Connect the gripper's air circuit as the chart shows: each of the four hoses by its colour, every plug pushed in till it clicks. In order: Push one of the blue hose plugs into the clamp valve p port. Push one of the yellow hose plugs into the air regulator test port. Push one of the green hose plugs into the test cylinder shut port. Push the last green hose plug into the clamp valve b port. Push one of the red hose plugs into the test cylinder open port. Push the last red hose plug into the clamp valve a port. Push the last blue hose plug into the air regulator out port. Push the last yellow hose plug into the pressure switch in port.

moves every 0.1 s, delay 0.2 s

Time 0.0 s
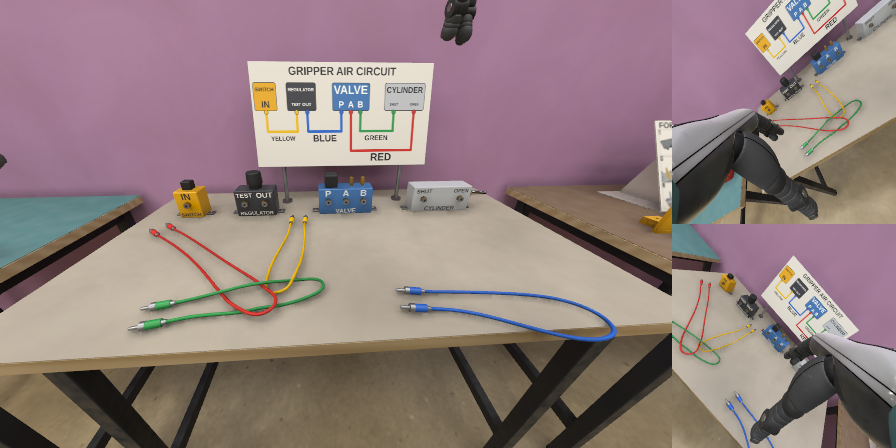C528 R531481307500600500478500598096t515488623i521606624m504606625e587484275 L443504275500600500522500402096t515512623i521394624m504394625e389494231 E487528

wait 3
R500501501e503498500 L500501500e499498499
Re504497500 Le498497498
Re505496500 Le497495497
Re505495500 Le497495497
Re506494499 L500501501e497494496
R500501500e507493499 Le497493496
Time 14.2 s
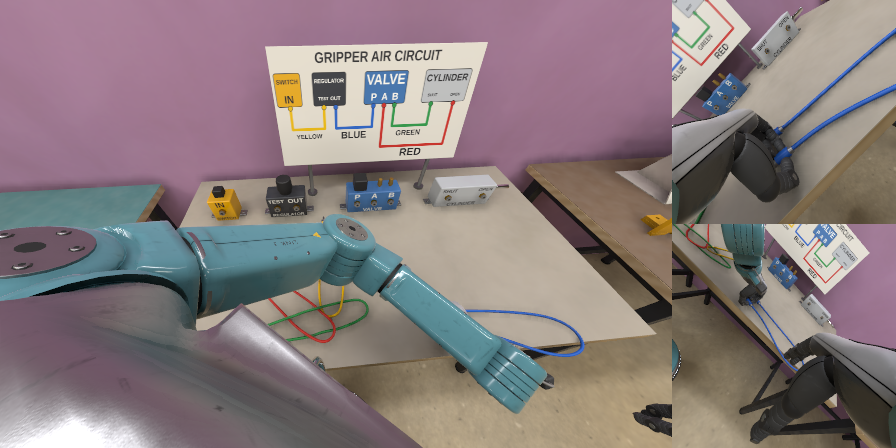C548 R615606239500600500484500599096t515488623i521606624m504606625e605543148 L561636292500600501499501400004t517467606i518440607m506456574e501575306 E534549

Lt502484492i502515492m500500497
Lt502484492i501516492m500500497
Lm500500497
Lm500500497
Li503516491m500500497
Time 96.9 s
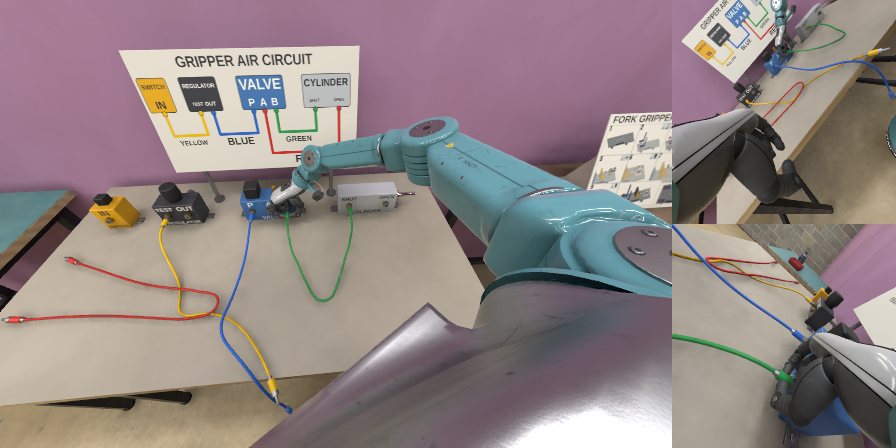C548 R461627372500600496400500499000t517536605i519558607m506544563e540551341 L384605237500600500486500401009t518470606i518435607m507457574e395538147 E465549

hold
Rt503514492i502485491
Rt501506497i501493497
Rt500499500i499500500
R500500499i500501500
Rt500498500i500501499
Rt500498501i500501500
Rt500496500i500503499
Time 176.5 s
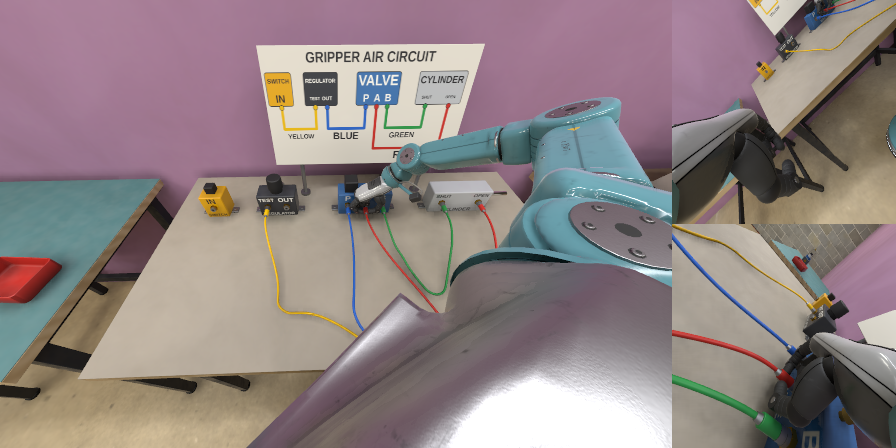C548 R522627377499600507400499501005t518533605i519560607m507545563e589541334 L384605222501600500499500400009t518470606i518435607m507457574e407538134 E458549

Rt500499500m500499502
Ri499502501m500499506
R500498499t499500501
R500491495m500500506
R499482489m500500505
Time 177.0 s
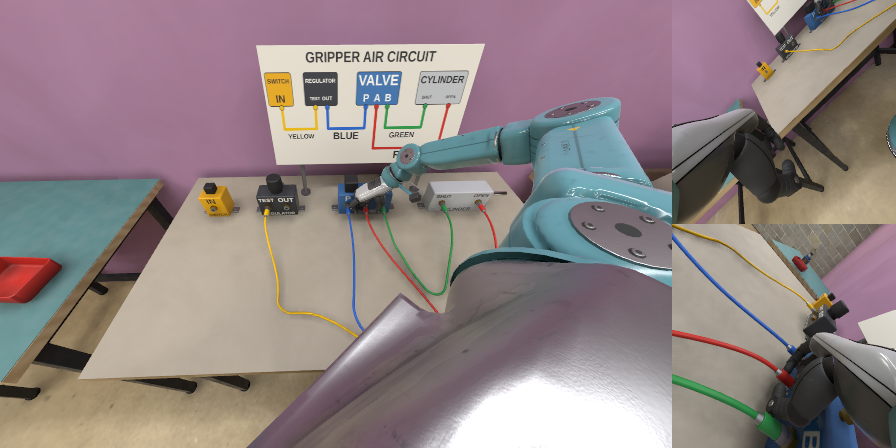C548 R522627377500600507400499501009t518530606i518564607m507544568e589541334 L384605222501600500499500400009t518470606i518435607m507457574e407538134 E458549

R500474478m500500505
R501472468
R501477461i500501501
R501485459
R501491466
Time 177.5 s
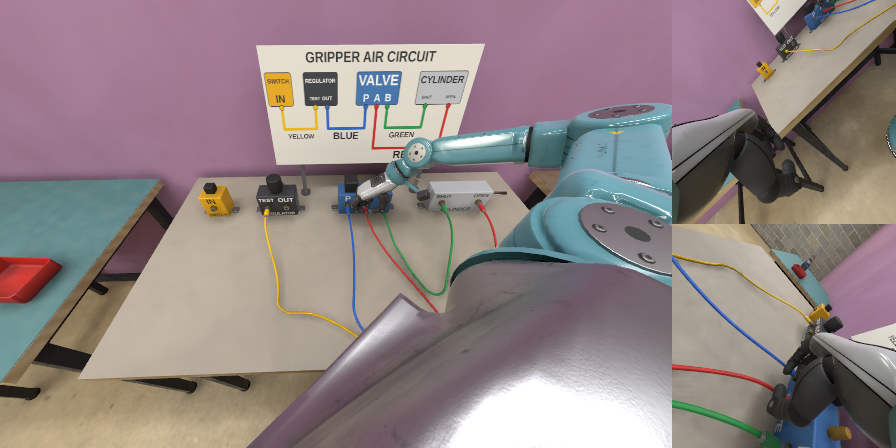C548 R522616367499600507400499501009t517530606i518564607m507544574e597540327 L384605222501600500499500400009t518470606i518435607m507457574e407538134 E458549

R501495477
R500498489
R500499496
hold
R500500500
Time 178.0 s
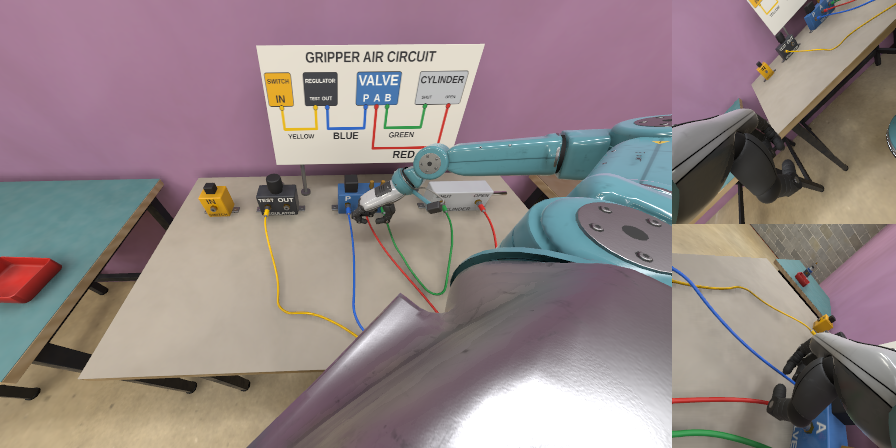C548 R523612354499600507400499501010t517530606i518565608m507544574e605539319 L384605222501600500499500400009t518470606i518435607m507457574e407538134 E458549

hold
B500501498
B500503492
B500506483
B501510474
B501513466
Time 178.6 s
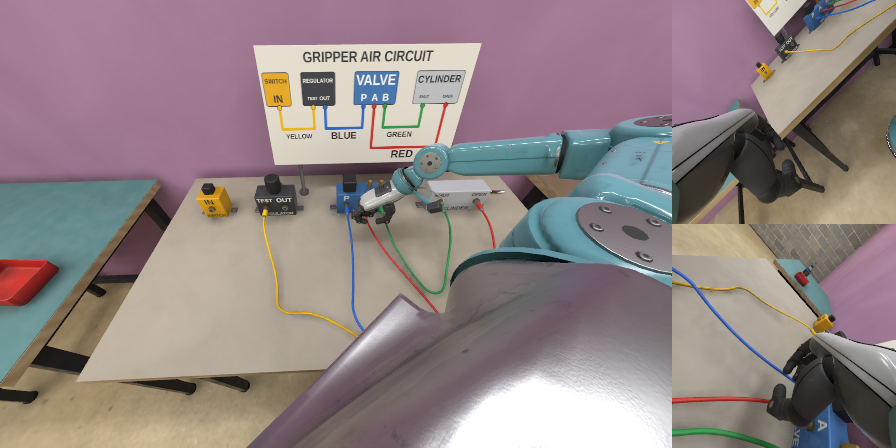C548 R523612354499600507400499501010t517530606i518565608m507544574e604539319 L384605222500600500499500400009t518470606i518435607m507457574e407538134 E458549

B501515459
B501518452
B502520445
B502523439
B502525433
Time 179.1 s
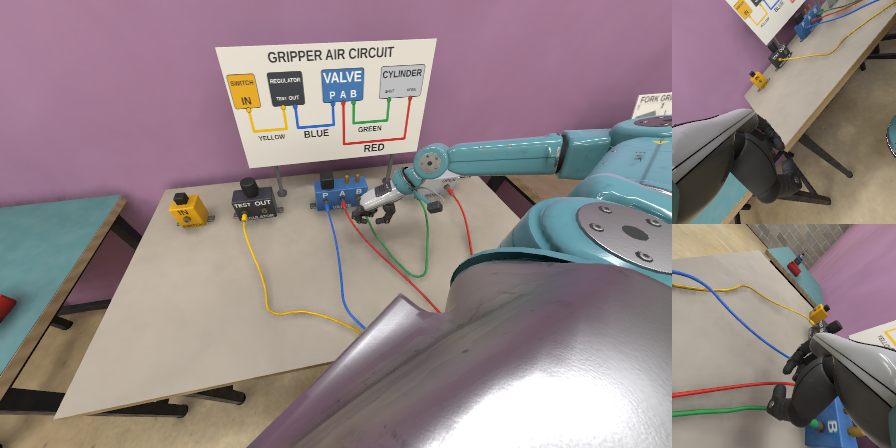C548 R523612354499600507400499501010t517530606i518565608m507544574e604539319 L384605222500600500499500400009t518470606i518435607m507457574e407538134 E458549

B503526429
B503527425
B503529422
B503530419
B504530418
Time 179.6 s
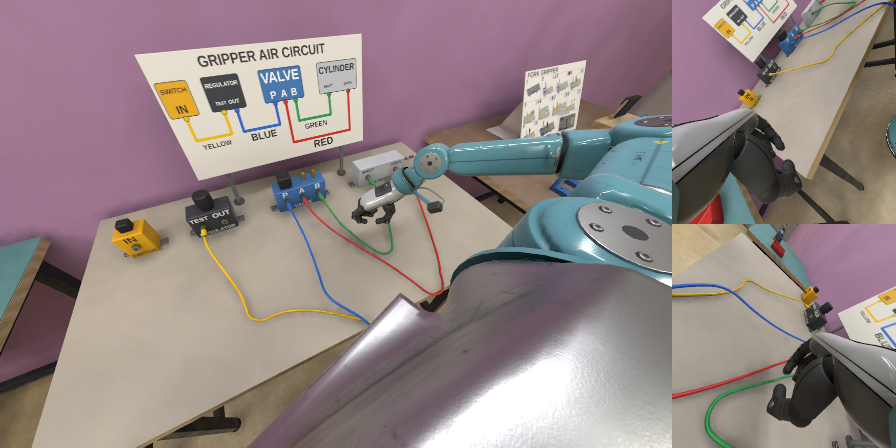C548 R523613354499600507400499501010t517530606i518565608m507544574e605539319 L384605222501600500499500400009t518470606i518435607m507457574e407538134 E458549

B504530418
B503530418
B503530419
B503529421
B503528425
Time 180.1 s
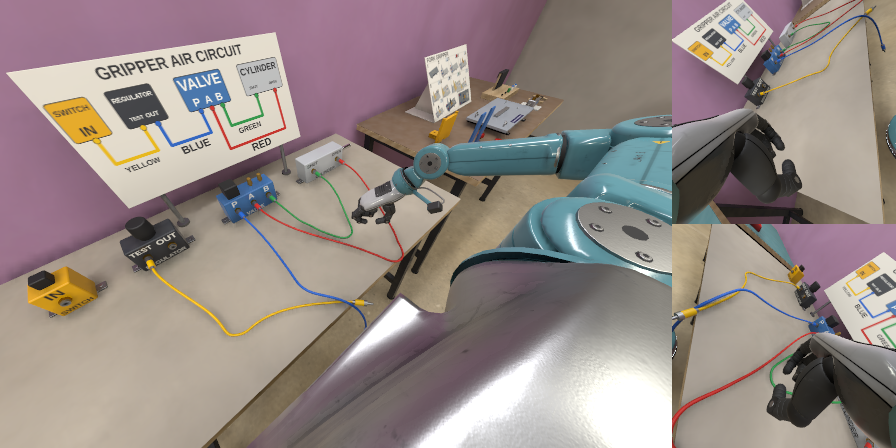C548 R523612354499600507400499501010t517530606i518565608m507544574e603539323 L384605222501600500499500400009t518470606i518435607m507457574e411538132 E458549

B503527429
B502525433
B502522438
B502520444
B502518451
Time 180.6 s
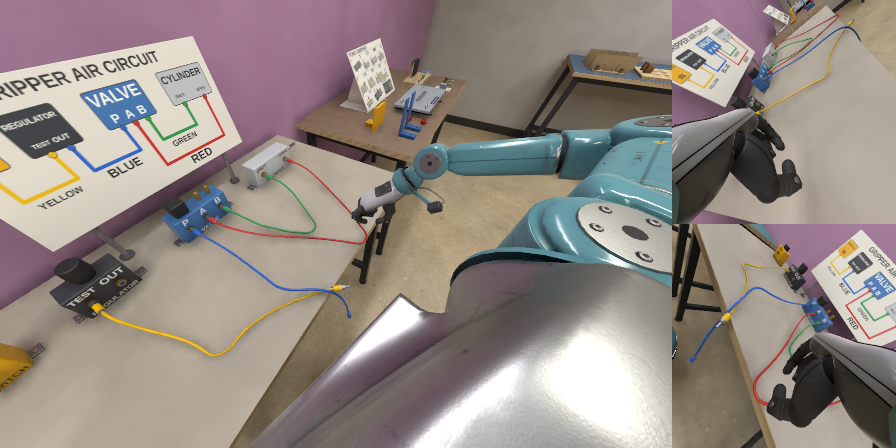C548 R523612354499600507400499501010t517530606i518565608m507544574e605539319 L384605222501600500499500400009t518470606i518435607m507457574e407538134 E458549

B501516458
B501513466
B500510474
B500506482
B500503490
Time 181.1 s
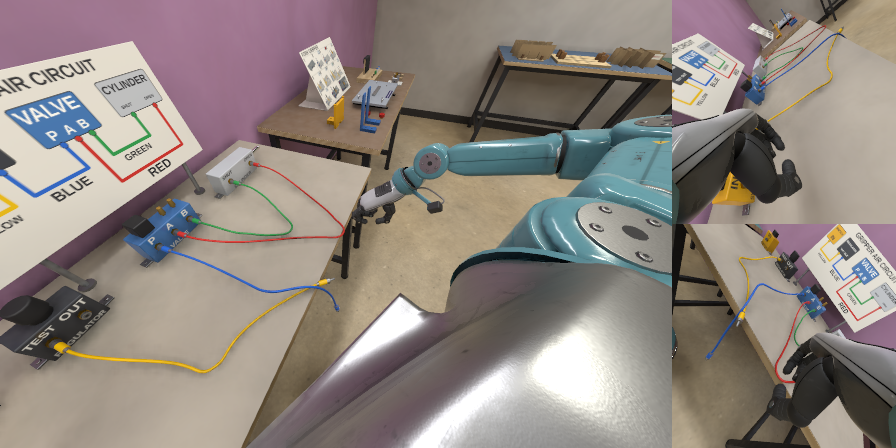C548 R523612354499600507400499501010t517530606i518565608m507544574e605539319 L384605222501600500499500400009t518470606i518435607m507457574e407538134 E458549

hold
hold
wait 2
E507500
E528500
E560500
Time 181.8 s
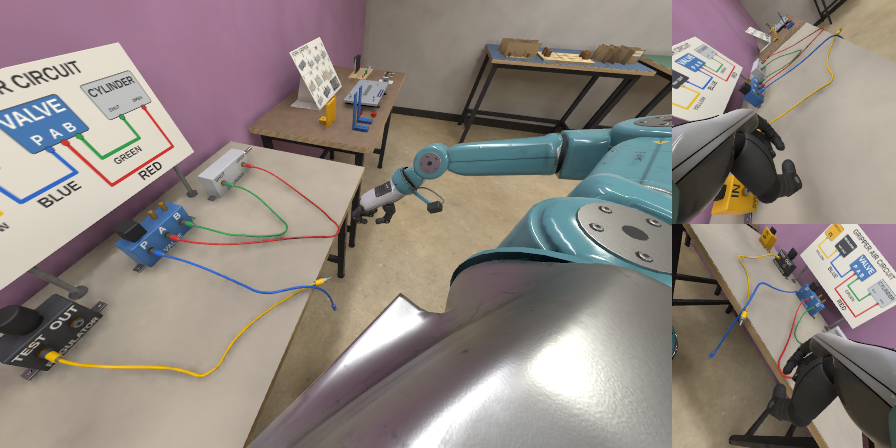C548 R523612354499600507400499501010t517530606i518565608m507544574e605539319 L384605222501600500499500400009t518470606i518435607m507457574e407538134 E458549

E594500
E622500
E639500
E643500
E635500
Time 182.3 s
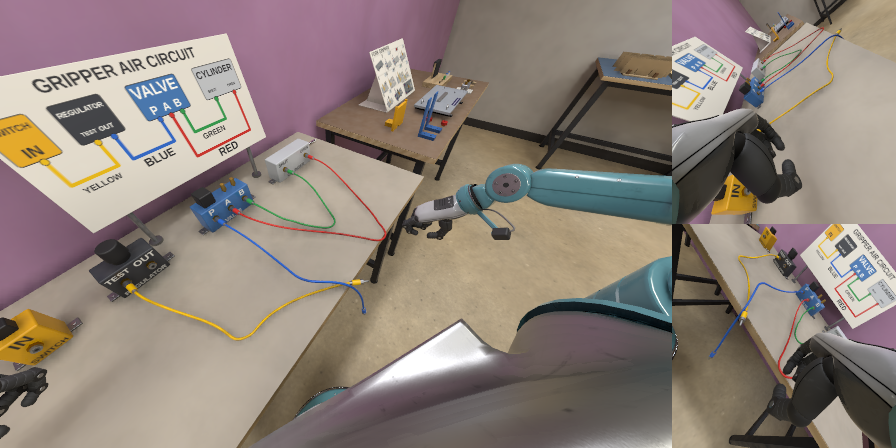C548 R570612333502600507409499541010t517530606i518565608m507544574e631539268 L390605270500600499458500409009t518470606i518435607m507457574e375538180 E482549

E614500
E583500
hold
hold
hold
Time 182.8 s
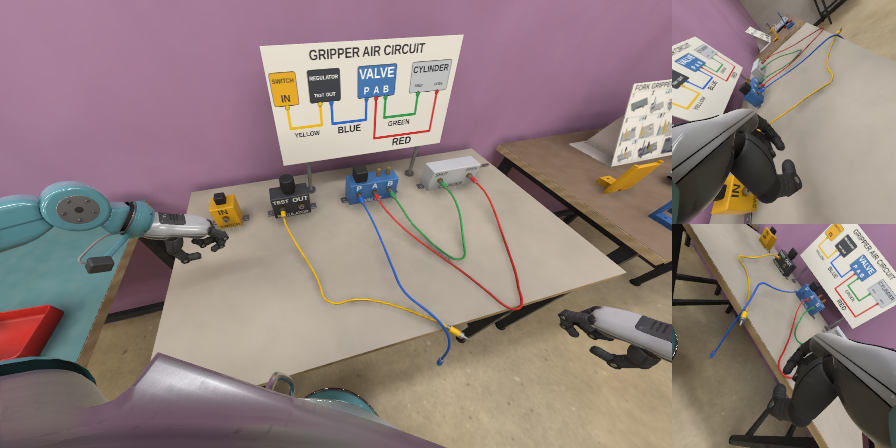C548 R616612272506600504451499587010t517530606i518565608m507544574e626539184 L433605328500600499412500452009t518470606i518435607m507457574e368538265 E518549

hold
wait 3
Rt500499500
Rt501495506i499506508m499500507
Rt500484515i499520516m498505526
Rt499469517i501533515m498531545
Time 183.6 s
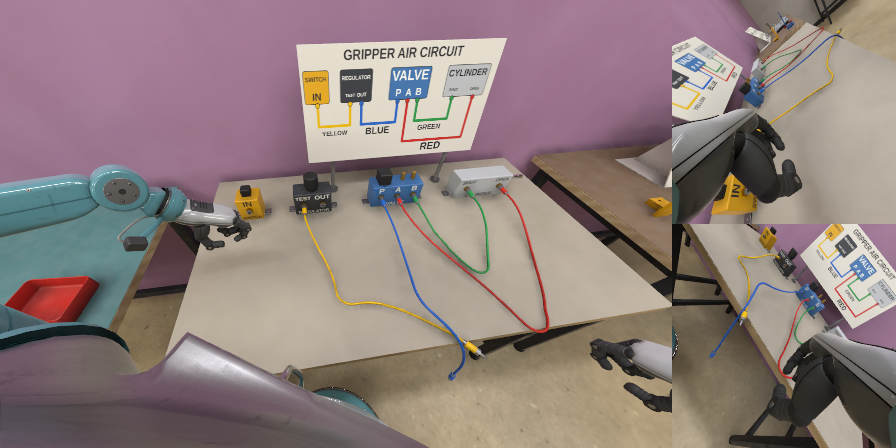C548 R618612267506600504455499589012t518528608i517566610m506544575e624539178 L437605331500600499410500456009t518470606i518435607m507457574e369538270 E521549

Rt500466511i503532507m497554542
Rt498476502i505519500m498551524
Ri503508499m501534506
Rt498494499m501516500
hold
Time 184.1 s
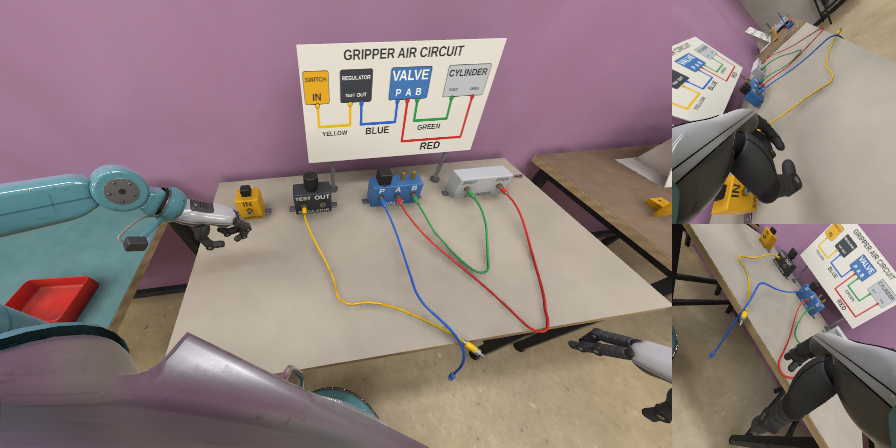C548 R618612267506600504455499589095t516491624i521603625m503599626e624539178 L437605331500600499410500456009t518470606i518435607m507457574e369538270 E521549

hold
hold
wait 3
R494499503500495500500t500510502i500491502m500495500
R487499506500489500500t500516502i500485502m500489500
R480498510500482501500t500516501i500486501m500489500
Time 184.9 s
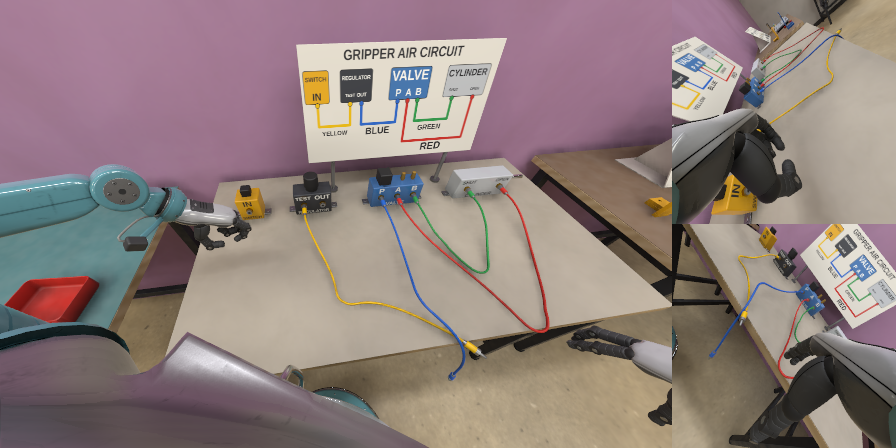C548 R617612267506600504453499588096t515489623i521604625m504605626e624539179 L437605331500600499410500456009t518470606i518435607m507457574e369538270 E521549

R474497513499476501500t500511500i500490500m500489500
R470497515499473501500t500510500i500491500m500489500
R468497516499472501500t500512500i500490500m500489500
R468497516499472501500t500512500i500490500m500488500
R468497516499472500500t500510500i500490500m500488500
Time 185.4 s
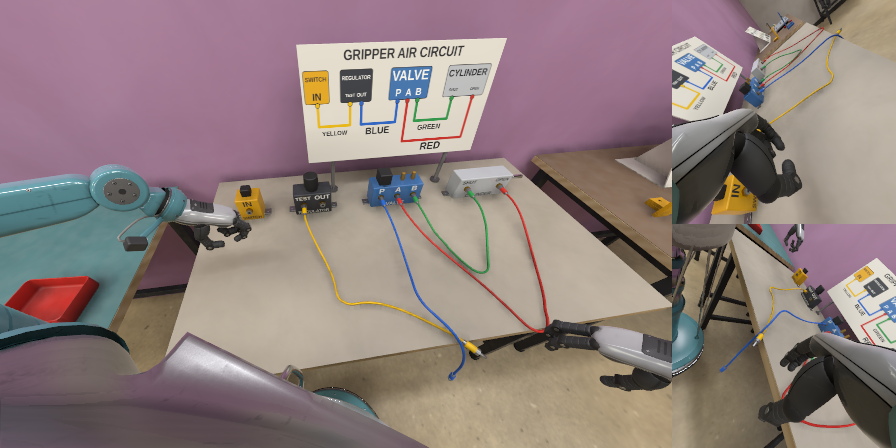C548 R603611274503600505421499561060t515511625i521584626m504587626e629539193 L437605331500600499410500456009t518470606i518435607m507457574e369538270 E521549

R468497516499472500500t500509500i500488500m500488500
R468497515499472501500t500509500i500487500m500487500e503498546
R468497515499472501500t500509500i500492500m500489500e500496548
R469497516499472500500t500504499i500495499m500494499
R468497516499472500500t500500499m500499499
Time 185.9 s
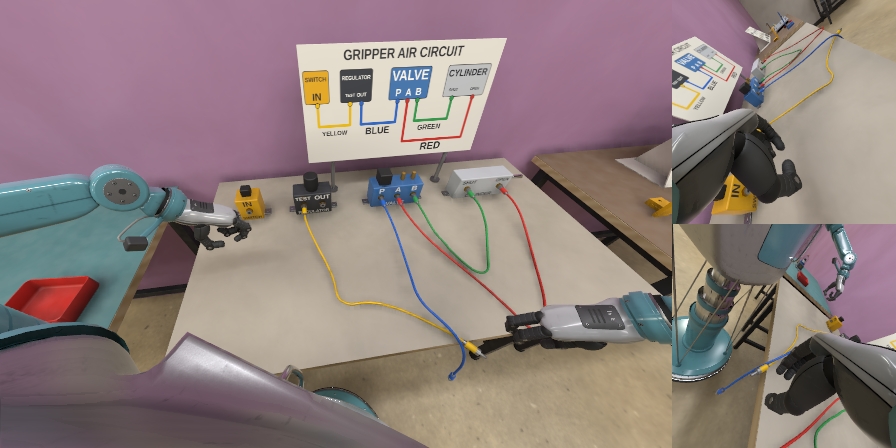C548 R586609282500600504401499514027t515525625i521566626m504568626e631539217 L437605331500600499410500456009t518470606i518435607m507457574e369538270 E521549

R468497516499472500500t500504499i500495499m500498499
R468497516499472500500t500501500i501500500m500499500
R468497516499472499500t500503500i500498500
R468497516499472499500t501512497i500493498m500495499e476499550
R468498516499473500500t500502500i500499500m500499500e472499548
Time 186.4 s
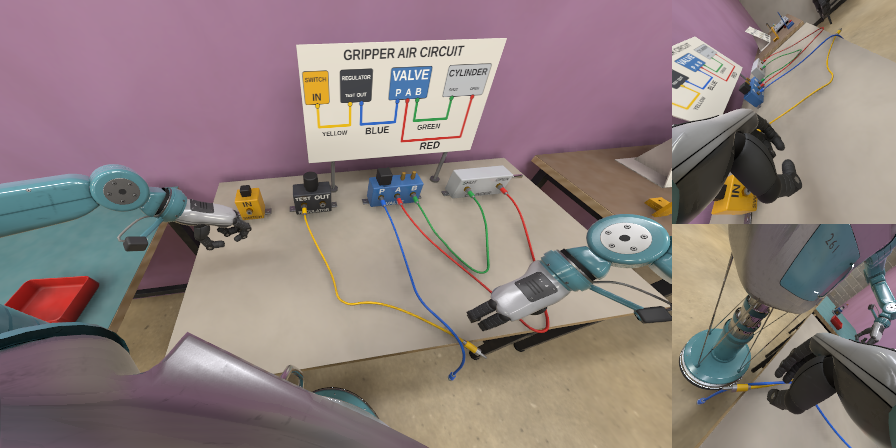C548 R571608290499600502405499468020t516529624i521563625m504565625e627539238 L437605331500600499410500456009t518470606i518435607m507457574e369538270 E521549

R469501515500474500500t499498501i500503501m500501501e469502545
R471505513500475499500t499494502e468505540
R479510510500482499500e475507528
R488512506500490499500e484507516
R496509502500496500500e493504506
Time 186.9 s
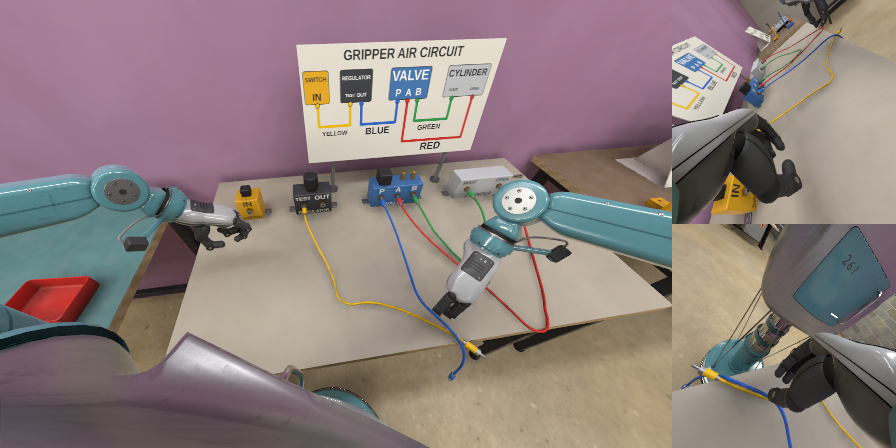C548 R554609297500600500432500427019t515530624i521564626m504565626e609541265 L437605330500600499410500456009t518470606i518435607m507457574e369538270 E521549

hold
hold
hold
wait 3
R503507498500501500500
R506514495500503500500
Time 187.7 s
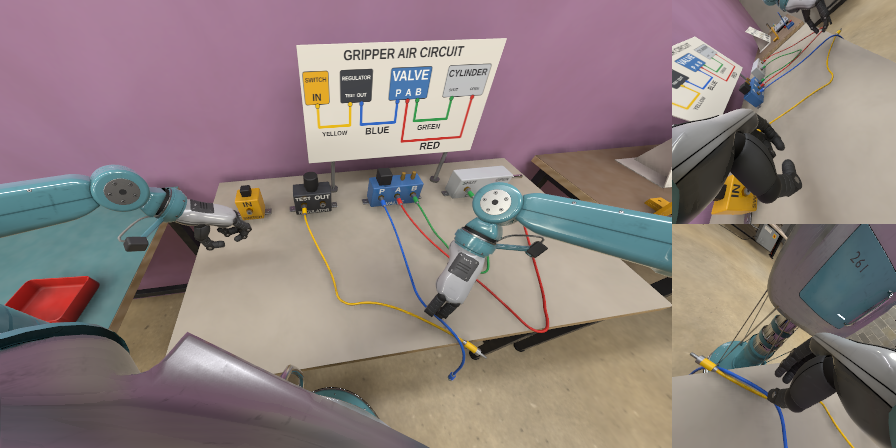C548 R553612298500600500435500424020t515529625i521564626m504565626e607542267 L437605331500600499410500456009t518470606i518435607m507457574e369538271 E521549

R508519493500504500500
R507520494501503499500
R505519496500502499500
R503515498500502500500
R502513499
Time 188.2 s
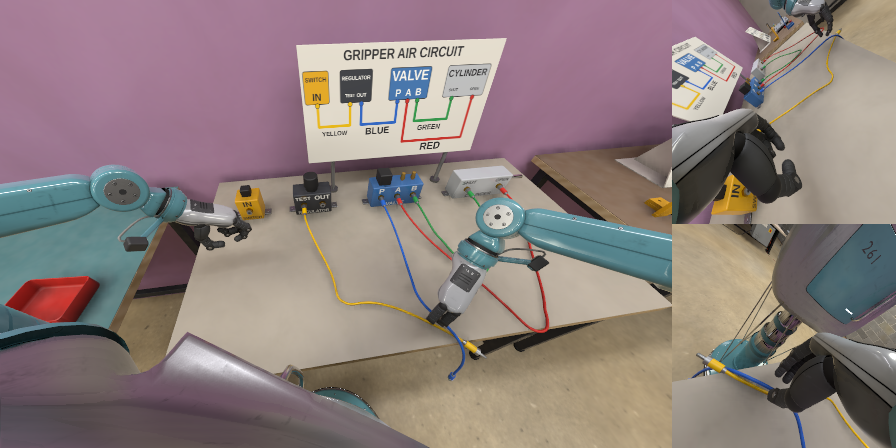C548 R556620296500600500431501427020t515529625i521564626m504565626e610547264 L437605331500600499410500456009t518470606i518435607m507457574e369538271 E521549

R501512499
R499508500
hold
hold
hold
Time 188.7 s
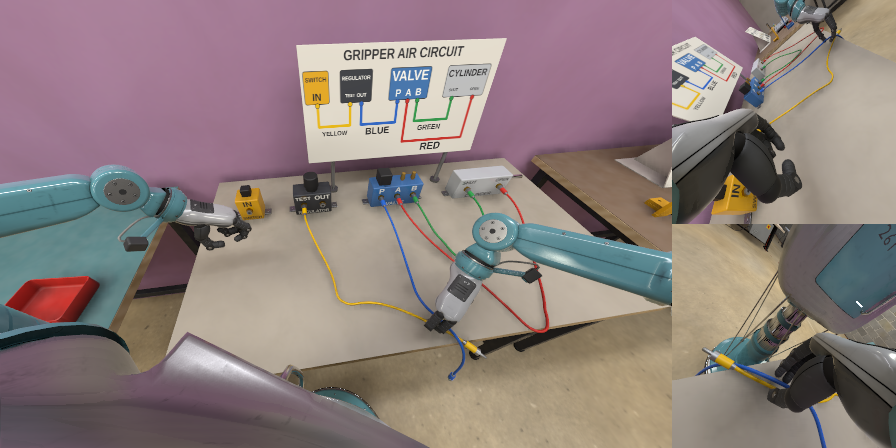C548 R557626295500600500430500428020t515529625i521564626m504565626e609550264 L437605331500600499410500456009t518470606i518435607m507457574e369538270 E521549

Rt500504500i500496500m500496500
Rt500506500i500494500m500494500
Rt500506500i500494500m500494500
Rt500505500i500493500m500494500
Rt500505500i500493500m500494500
Rt500505500i500493500m500494500
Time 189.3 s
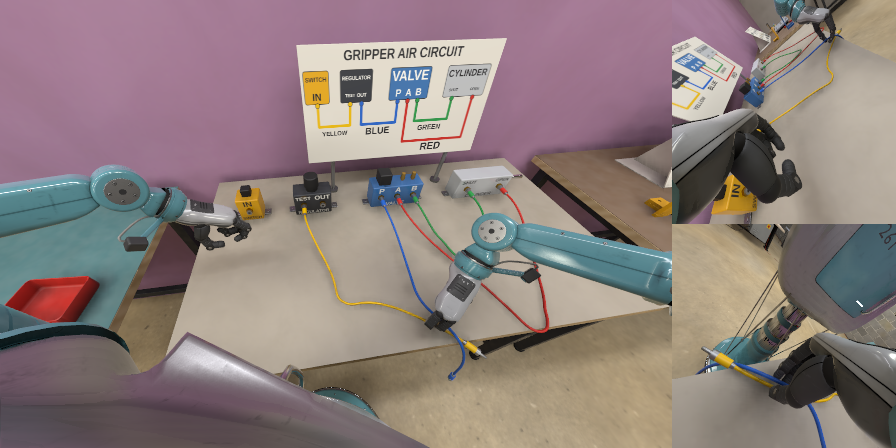C548 R557626295500600500430500428007t515536625i521557626m504558626e609550264 L437605331500600499410500456009t518470606i518435607m507457574e369538270 E521549

Rt500505499i500492498m500494499
Rt500508499m500494499
Rt500505499i500496499m500493499
Rt501518494i499489496m501495497
Rt503532487i497480491m501490494
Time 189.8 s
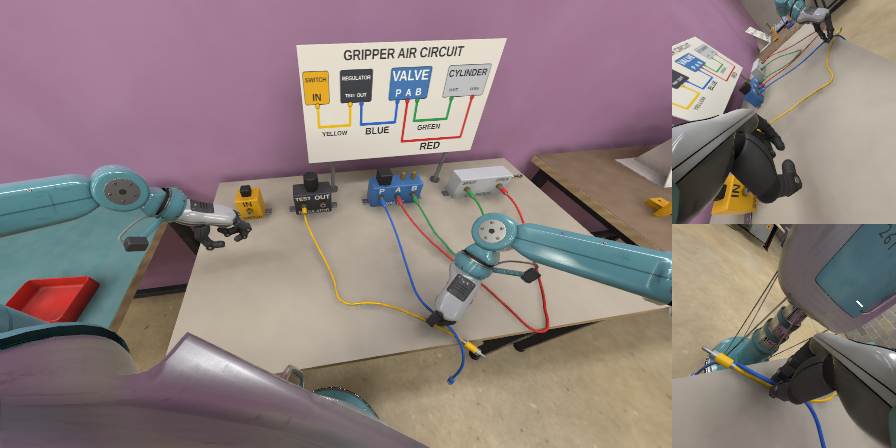C548 R557626295500600500430500428000t515536626i522551626m504551627e609550264 L437605331500600499410500456009t518470606i518435607m507457574e369538271 E521549

Rt505541479i496473486m501487492
Rt505539480
hold
hold
Rm499488493
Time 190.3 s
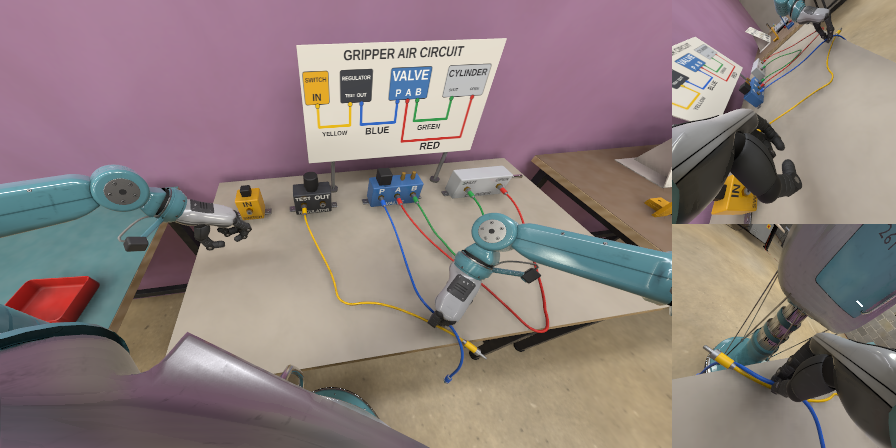C548 R557626295500600500430500428000t515541625i521549625m506550625e609550264 L437605331500600499410500456009t518470606i518435607m507457574e369538271 E521549

R500499500
R499492503500501500500
R498483508500502500500e499488504
R496474512500504500500
R494467515500505500500
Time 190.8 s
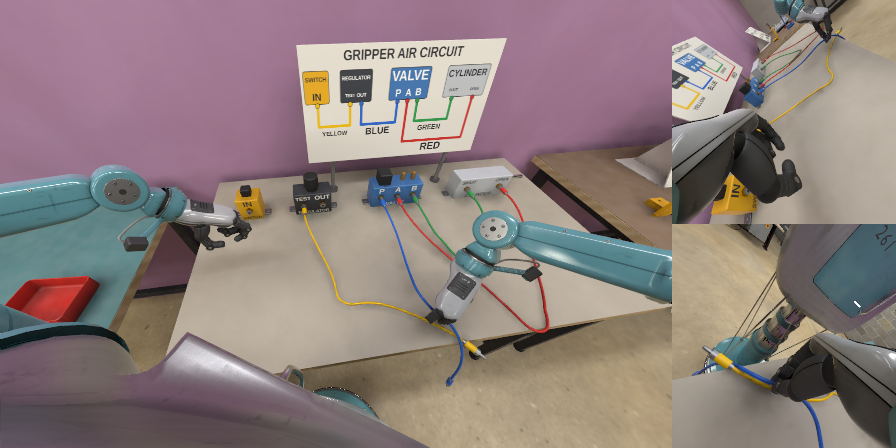C548 R556622297500600500429500429000t515542624i521550625m502549625e609548264 L437605331500600499410500456009t518470606i518435607m507457574e369538271 E521549

R493464516500506500500
R494464516500506500500
R493464516500506500500e495481506
R493464516499506500500e494480506
R492465517500509500500e494482506
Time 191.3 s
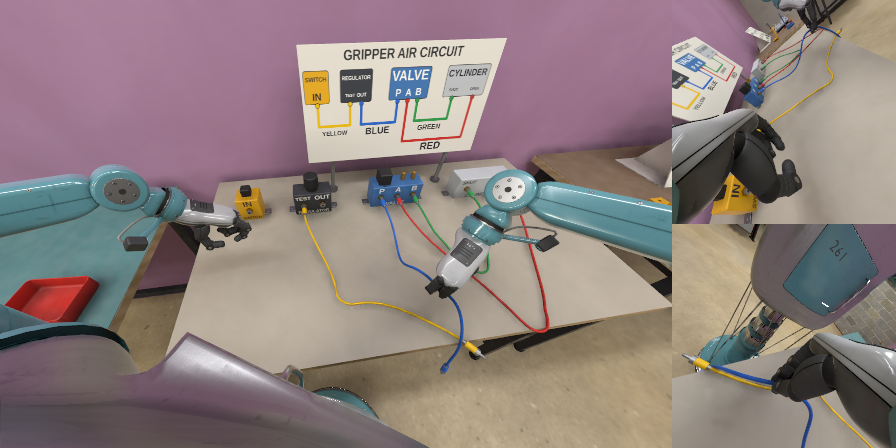C548 R553604305500600500422500437000t515542624i521549625m502549625e608539267 L437605331500600499410500456009t518470606i518435607m507457574e369538270 E521549

R491466517500511500500e496485503
R489469517500515500500e496486503
R488475515500518500500e498487501
R488481513500519501500e500488499
R488487511500520501500
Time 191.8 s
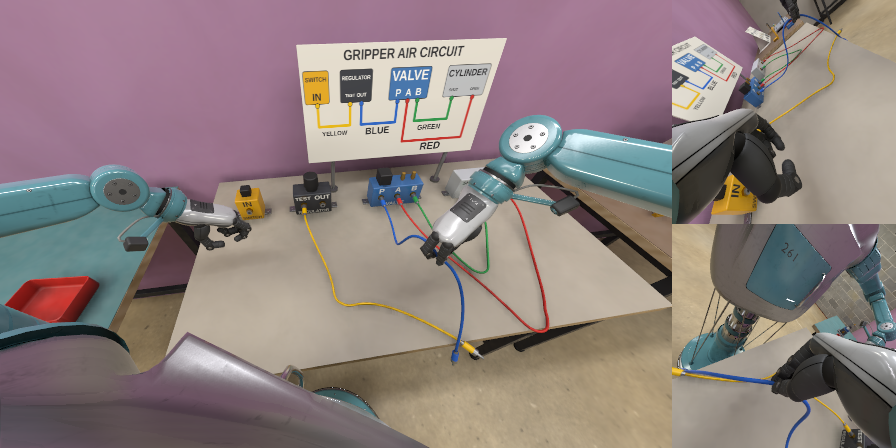C548 R548587313501600500410500457000t514542624i521549625m502549625e606531269 L437605331500600499410500456009t518470606i518435607m507457574e369538270 E521549

R488491510500520500500
R488493509500520500500
R488493508500520500500
R489494508500520500500
R488494508500520500500i496474486e501487496
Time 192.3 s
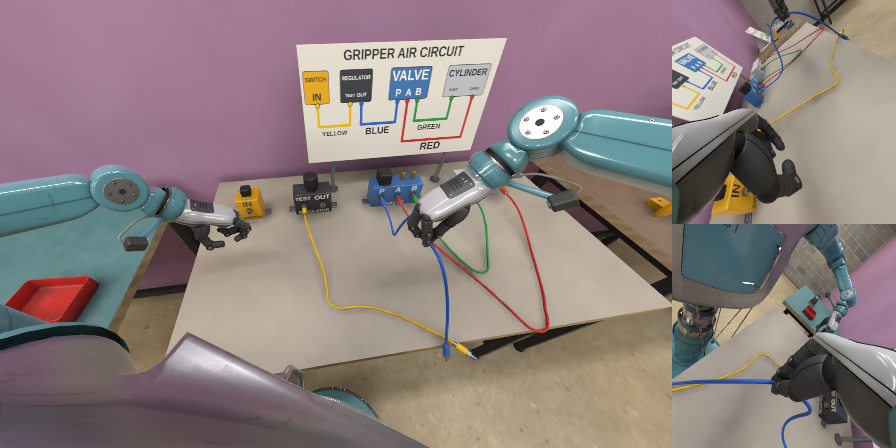C548 R541582318500600500400500491000t514541625i521549625m503548624e606526267 L437605331500600499410500456009t518470606i518435607m507457574e369538270 E521549

R488494508501520500500e499483497
R488494508501520500500
R489496507500520501500
R489497505500520501500
R490498504500520500500
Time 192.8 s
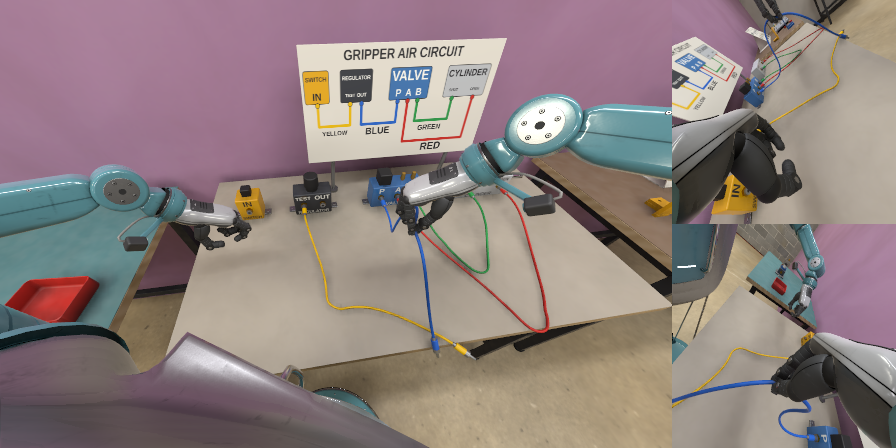C548 R535579323500600500404500528000t515541625i522549625m503547624e606519266 L437605331500600499410500456009t518470606i518435607m507457574e369538270 E521549

R490499502500520500500e490472497
R490500501500520500500
R491501500500521500500
R491503500500521500500
R491503499500520500500e467463499
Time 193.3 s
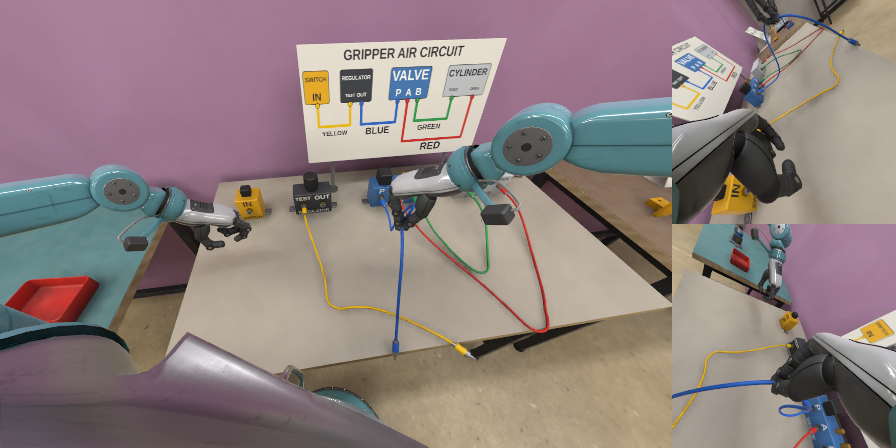C548 R530579324500600500420500561000t514541625i522549625m503547624e599505265 L437605331500600499410500456009t518470606i518435607m507457574e369538270 E521549

R491503499500520500500e465467499
R492503498500520500500e468475499
R492504498500521500500e481490502
R491504499500521501500e496505507
R491503500500521501500e504516511
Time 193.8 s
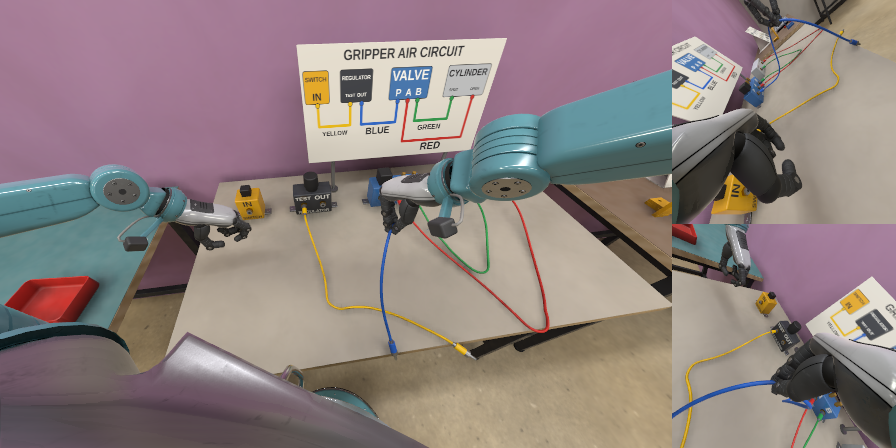C548 R526581323501600500447501585000t514541625i522549625m503547624e584490265 L437605331500600499410500456009t518470606i518435607m507457574e369538270 E521549

R492503500500521501500e505521513
R492504499500521500500e502522514
R492505498501520500500t506537480e498522515
R492509497500520500500e493521516
R494516496500520500500e486515515
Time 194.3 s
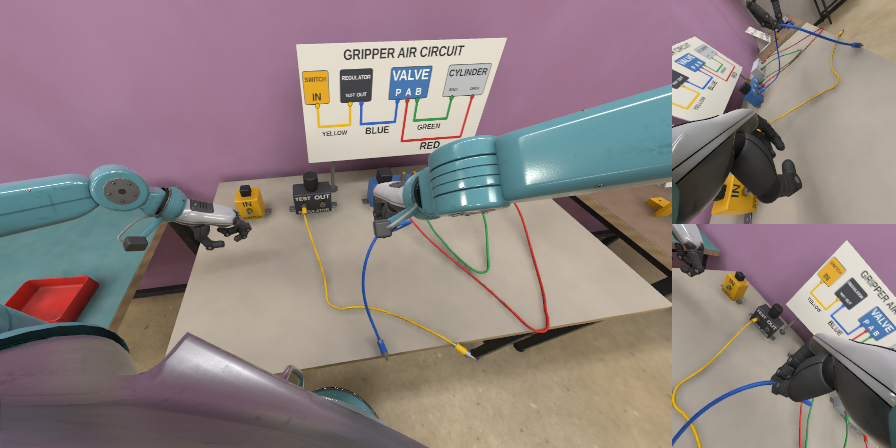C548 R521583322500600500482500598000t514541625i522549625m503547624e585500271 L437605331500600499410500456009t518470606i518435607m507457574e369538270 E521549

R495523494500520500500e481513515
R498531492500517500500e488524516
R501536491500513500500e495535516
R504539491500511500500e501542515
R505539491500509500500e503547511
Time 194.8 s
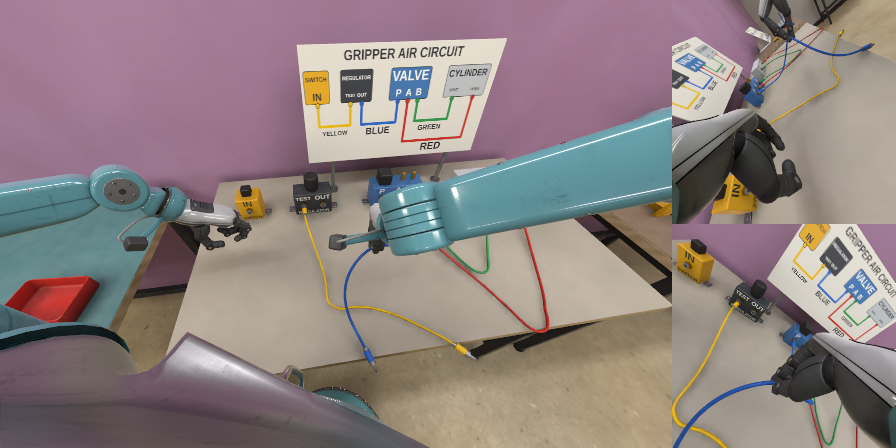C548 R520596319500600500514500599000t514541625i522549625m503547624e579513280 L437605331500600499410500456009t518470606i518435607m507457574e369538270 E521549

R505539490500508500500e507551507
R505539490500508500500e505551504
R505539491500508500500e502547501
R504539491500508500500e501547498
R504533492500507500500e499538497
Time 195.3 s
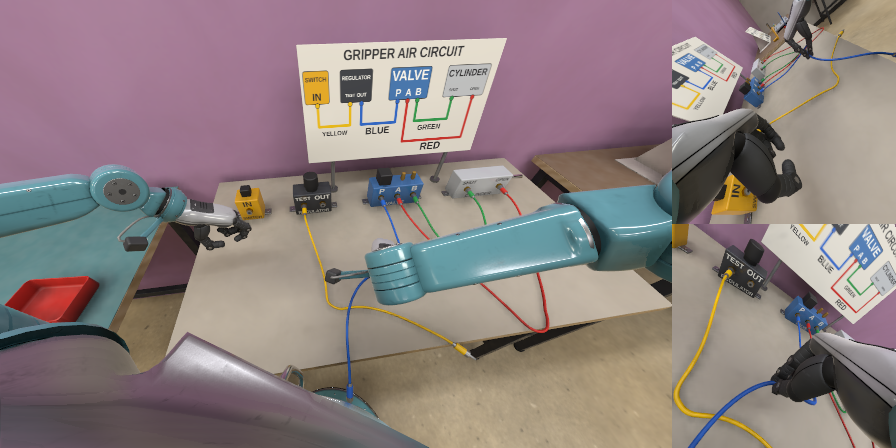C548 R522617314500600500529501596000t514541625i522549625m503547624e581538283 L437605331500600499410500456009t518470606i518435607m507457574e369538270 E521549

R503526493500505500500e500531496
R502515496501503499500e501518497
Re501509498
R500501500500500500500
hold
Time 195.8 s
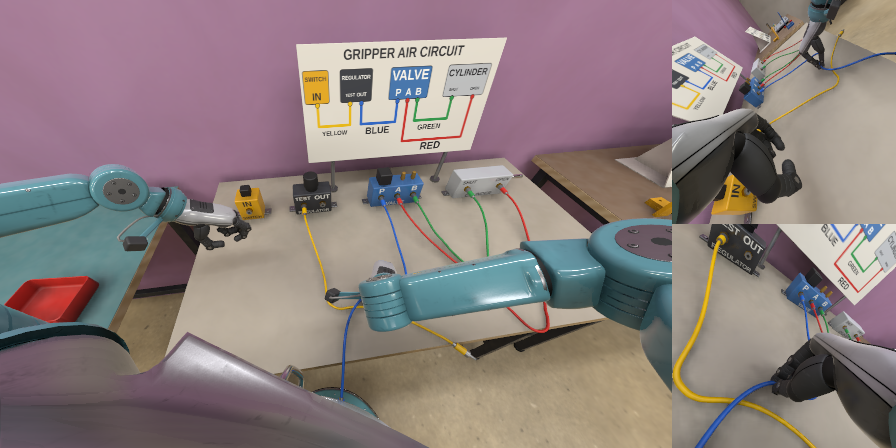C548 R523628311500600500537500593000t514541625i522549625m503547624e581551282 L437605331500600499410500456009t518470606i518435607m507457574e369538270 E521549

hold
hold
hold
hold
hold
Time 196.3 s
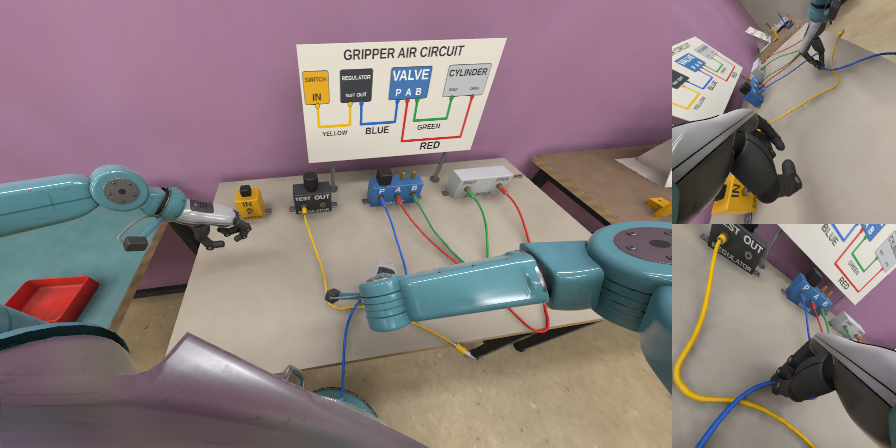C548 R523628311500600500536500593000t514541625i522549625m503547624e582552281 L437605331500600499410500456009t518470606i518435607m507457574e369538270 E521549

hold
hold
R498493506
R496486512500499500500
R494480518500498500500
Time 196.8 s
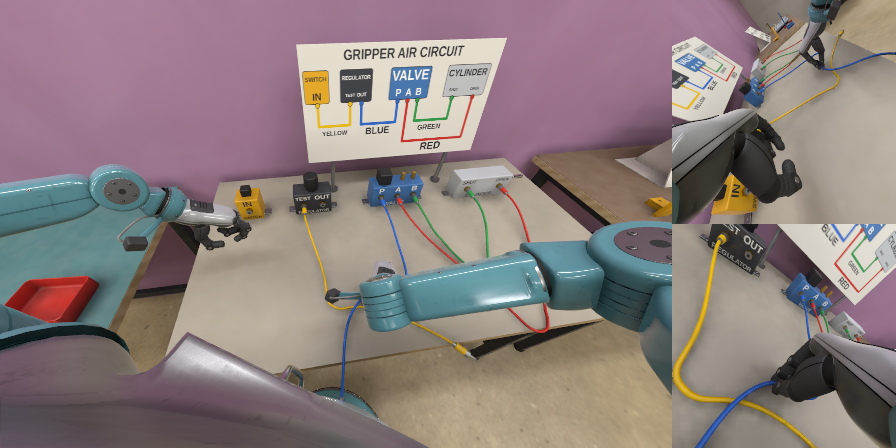C548 R523627312500600500536500593000t514541625i522549625m503547624e581551282 L437605331500600499410500456009t518470606i518435607m507457574e369538270 E521549

R493477521500498500500
R493475522500498500500e495483504
R492474523500498500500e494482504
R492474523500498500500e493483504
R492475522500498500500e494484503
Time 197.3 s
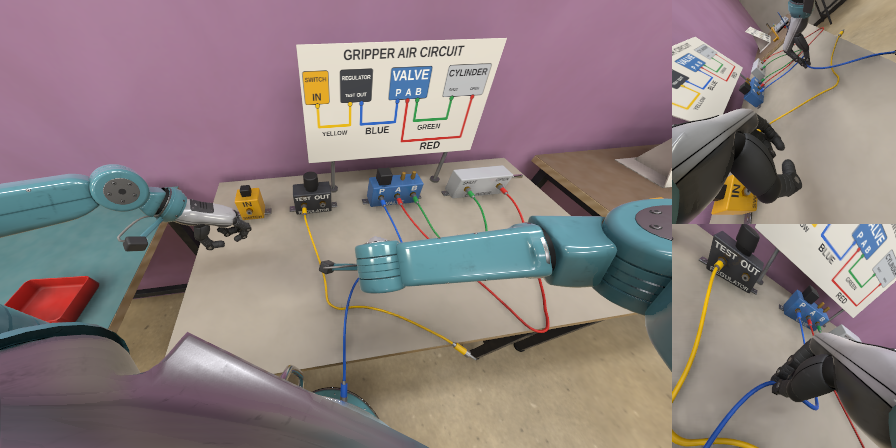C548 R520615323500600500533500594000t514541625i522549625m503546624e579543283 L437605331500600499410500456009t518470606i518435607m507457574e369538270 E521549

R492474521501498500500
R491474520501498500500
R490473520500498500500
R488473518500497501500e492492502
R487472517501497501500e492501502
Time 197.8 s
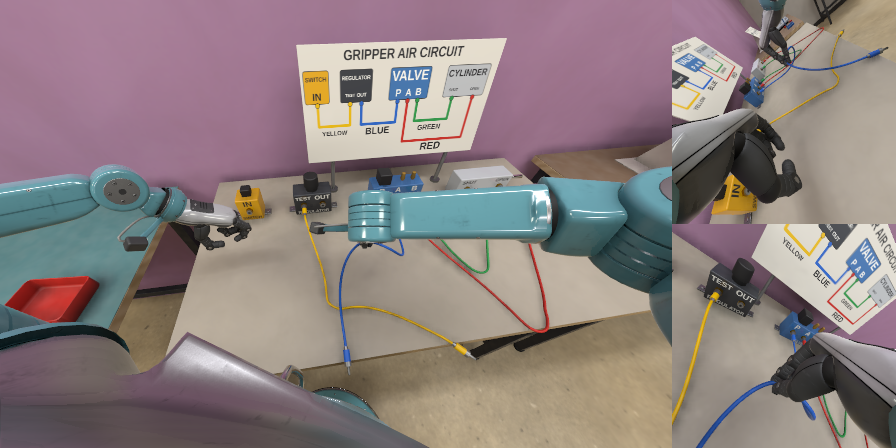C548 R515601334500600500529500596000t514541625i522549625m503546623e575536285 L437605331500600499410500456009t518470606i518435607m507457574e369538270 E521549

R487472514500497500500e491507502
R486472512500497500500
R485472511501497500500
R483472509501497500500
R482471506500496500500
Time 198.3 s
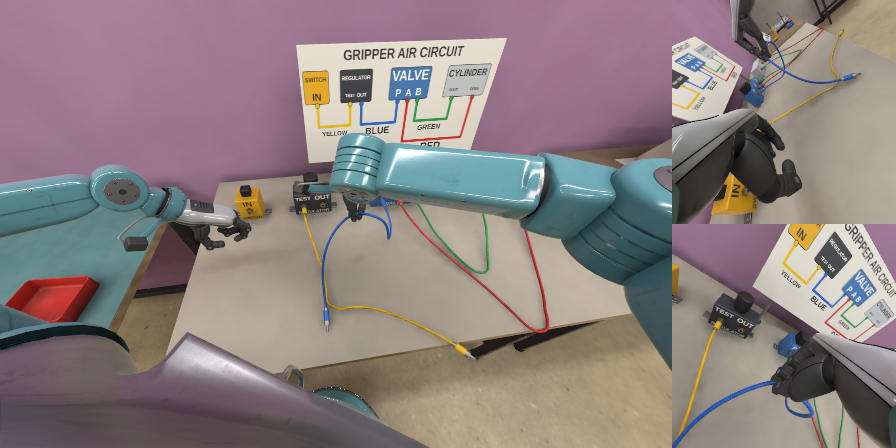C548 R508588341500600500524500597000t514541625i522549625m503546623e571536286 L437605331500600499410500456009t518470606i518435607m507457574e369538270 E521549

R481472504500496500500e483482501
R481473502500496500500e481480501
R483477500500497500500e484484500
R487483499500498500500
R493491499
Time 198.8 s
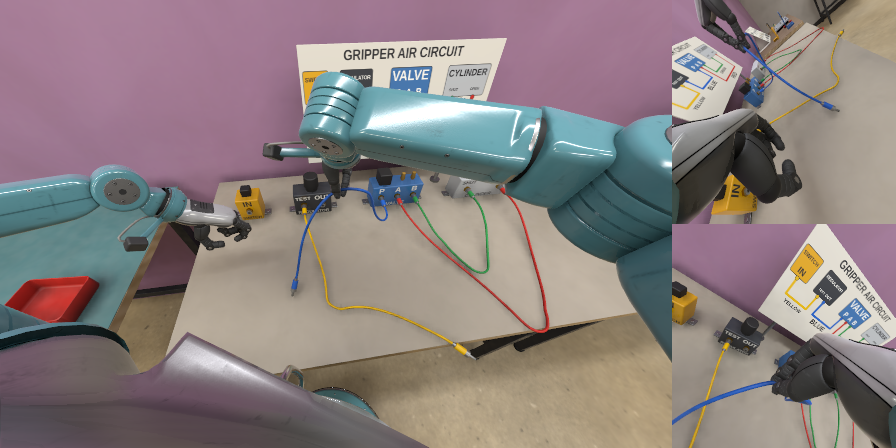C548 R498572343500600500517500598000t514541625i522549625m503546623e560526287 L437605331500600499410500456009t518470606i518435607m507457574e369538270 E521549

R498496500
hold
hold
hold
hold
